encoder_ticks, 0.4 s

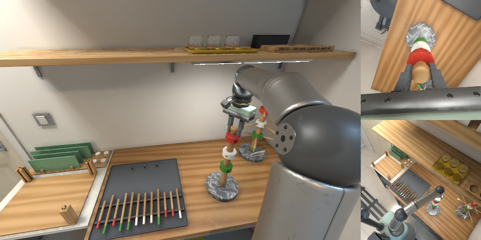R joints 40 13 25 85 -5 83 44, 489 -163 374, 0 0 -100, 86 51 0, 32. Torso joints 548. Base. Head -9 30. Camera 22 136 724, 85 -13 -51, -15 -99 0
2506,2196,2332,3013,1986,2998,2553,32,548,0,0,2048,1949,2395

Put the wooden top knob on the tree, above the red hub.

2470,2193,2287,3014,1997,2995,3116,0,548,0,0,2048,1950,2395
